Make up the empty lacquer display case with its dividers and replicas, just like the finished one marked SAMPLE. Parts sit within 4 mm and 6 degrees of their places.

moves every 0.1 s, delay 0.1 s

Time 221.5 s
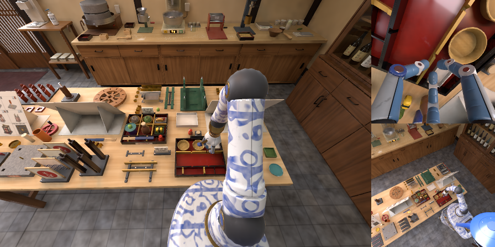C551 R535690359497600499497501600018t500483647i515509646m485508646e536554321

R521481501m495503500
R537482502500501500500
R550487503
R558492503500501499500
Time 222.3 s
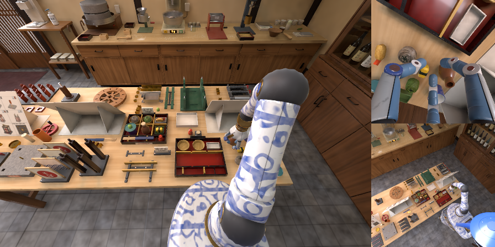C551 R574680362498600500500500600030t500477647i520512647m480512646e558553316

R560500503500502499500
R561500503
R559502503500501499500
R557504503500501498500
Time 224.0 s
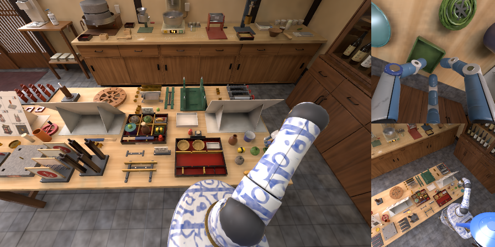C551 R631696365500600500504500600030t500477647i520512647m480512646e588581320

R500503504
R499504504
R499505504
R500504503
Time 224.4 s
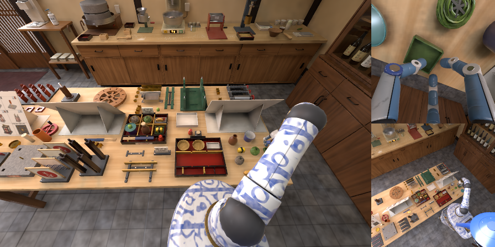C551 R631698367500600500504500600030t500477647i520512647m480512646e588583321

R500504502
R500505502
R500506502
R500505502
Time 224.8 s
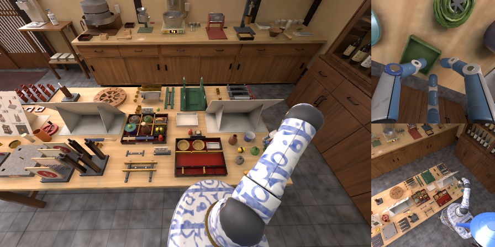C551 R631700368500600500504500600030t500477647i520512647m480512646e588585322

R500505501
R500505500
R500505500
R500505500
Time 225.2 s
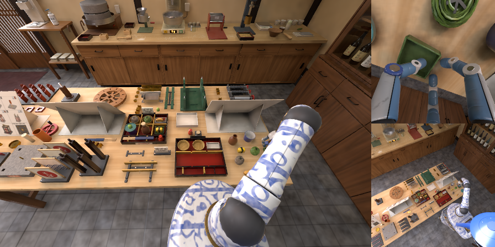C551 R631702368500600500504500600030t500477647i520512647m480512646e589587323

R500500500
hold
R499500500
hold
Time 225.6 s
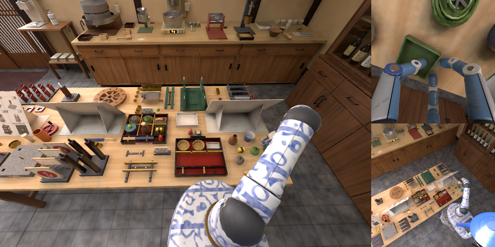C551 R631702368500600500504500600030t500477647i520512647m480512646e589587323

hold
Rt500499500
Rt500502500i498499500m502499500
Rt500505500i496498500m504498500
R500499500i496498500m504498500
Rt500505500i496498500m504498500
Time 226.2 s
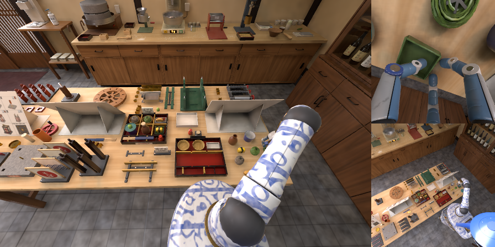C551 R631702368500600500504500600025t500480647i518510647m482510647e589586323

Rt500505500i496497500m504497500
Rt500505500i496497500m504497500
Rt500505500i496497500m504497500
Rt500505500i495498500m505498500
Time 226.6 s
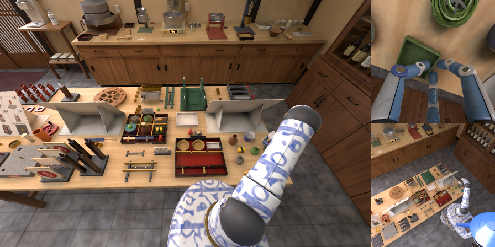C551 R631702368500600500504500600013t500487647i514507647m486507647e589586323

Rt500505500i495498500m505498500
Rt500501500i495497500m505497500
Ri499499499m505497499
Rm506496499
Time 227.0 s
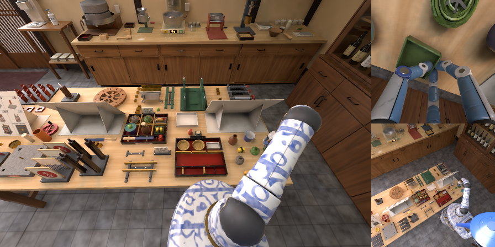C551 R631702368500600500504500600006t500489647i509506647m491506647e589586323

Rt500507497i493495496m507495496
Rt500520489i478486485m521487484
Rt500530479i467480470m532481468
Rt500532475i465479465m535479462
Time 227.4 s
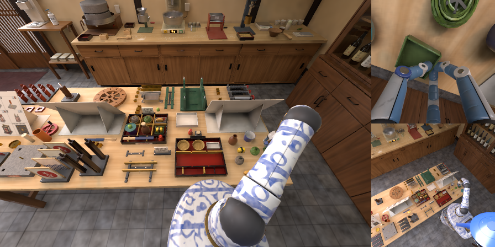C551 R631702368500600500504500600000t500491647i506504645m495504646e589586323

Rt500531477i466479465m534479464
R500496500
R500487500
R500475500
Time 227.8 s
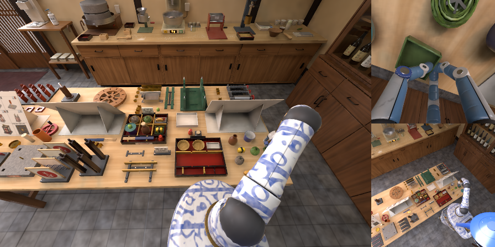C551 R631701368500600500504500600000t500492646i505504645m495504646e588585322

R500462500
R491455498499496500500
R474457494499488500500
R458466491500480500500
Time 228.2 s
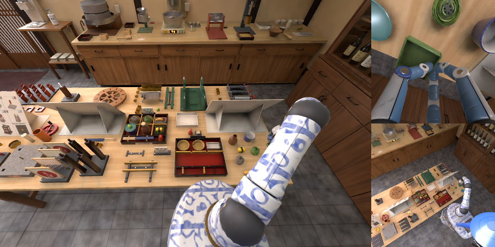C551 R628684368500600500499500600000t500492646i505504645m495504646e582570318

R447478488499474500500
R441489487499471501500
R440496486499471501500
R439498486499470501500
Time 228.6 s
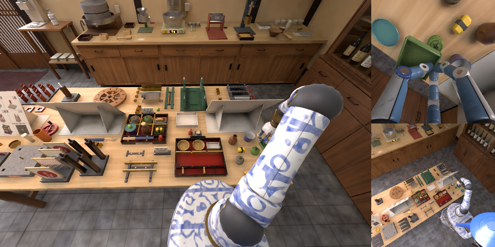C551 R604676362501600501461500592000t500492646i505504645m495504646e571555311

R439499487499470501500
R439500486499470501500
R439501486499471501500
R439501487499471501500
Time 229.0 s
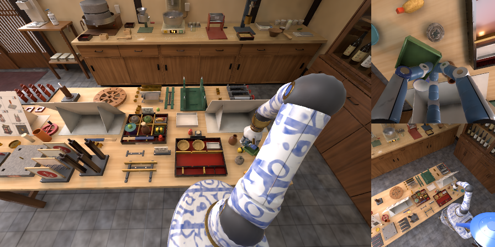C551 R577675356501600501424500565000t500492646i505504645m495504646e561547307

R441502487499471501500
R443505487499472501500
R446509488499473501500
R451515489499476500500
